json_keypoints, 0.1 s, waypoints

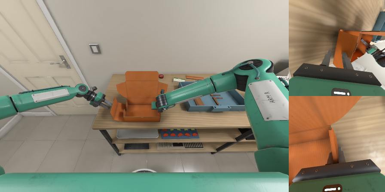R 589 -107 883, 44 0 -90, 0 -100 0, 9. L 567 250 939, 0 -67 -74, 0 -74 67, 36. Base. Head 0 46. Camera 133 1 1493, 70 0 -72, 0 -100 0
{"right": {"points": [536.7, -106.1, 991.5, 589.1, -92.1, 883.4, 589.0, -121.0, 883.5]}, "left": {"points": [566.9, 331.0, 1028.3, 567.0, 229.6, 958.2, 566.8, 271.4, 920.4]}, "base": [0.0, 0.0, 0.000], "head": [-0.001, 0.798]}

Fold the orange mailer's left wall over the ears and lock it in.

{"right": {"points": [535.1, -106.6, 977.6, 591.3, -97.4, 871.6, 591.2, -117.4, 871.6]}, "left": {"points": [566.6, 304.2, 1026.9, 569.7, 186.7, 978.2, 569.4, 243.0, 915.4]}, "base": [0.0, -0.1, 0.000], "head": [-0.016, 0.796]}
